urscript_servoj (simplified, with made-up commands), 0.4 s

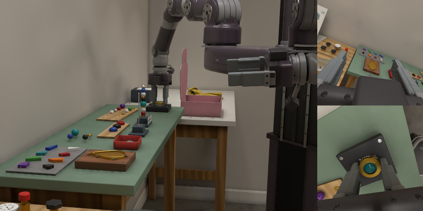R joints 99 81 -11 71 0 39 -134, -17 -698 944, 0 1 -100, -57 82 0, 42. L joints 55 39 36 127 -92 -85 -10, 344 206 1161, 78 -63 -7, -60 -77 21, 94. Torso joints 887. Base. Camera 982 945 1245, -51 -84 -17, -86 52 1
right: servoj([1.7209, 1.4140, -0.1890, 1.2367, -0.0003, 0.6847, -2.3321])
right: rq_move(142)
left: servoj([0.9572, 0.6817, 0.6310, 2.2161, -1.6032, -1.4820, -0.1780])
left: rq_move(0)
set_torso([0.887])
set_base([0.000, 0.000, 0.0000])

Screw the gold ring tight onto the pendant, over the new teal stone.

right: servoj([1.7186, 1.3996, -0.1609, 1.2231, -0.0054, 0.6804, -1.4438])
right: rq_move(169)
set_base([0.000, 0.000, -0.0001])
